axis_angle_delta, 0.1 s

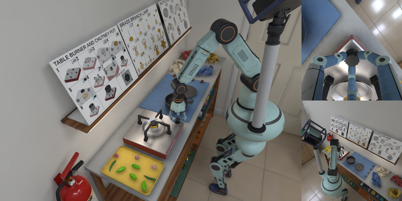R 343 266 916, 0 1 -100, -25 97 1, 28, tips 0 -21 146, 20 11 147, -18 11 147. Base. Camera 28 1108 1791, 40 -67 -62, -88 -46 -7

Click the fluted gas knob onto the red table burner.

position: 0.0 0.0 0.2; rotation: -0.49 0.87 -0.01 0.1; gripper: 3.5; thumb: 0.0 -0.5 -0.1; index: 0.4 0.2 -0.1; middle: -0.4 0.2 -0.1
base: 0.0 0.0 0.0
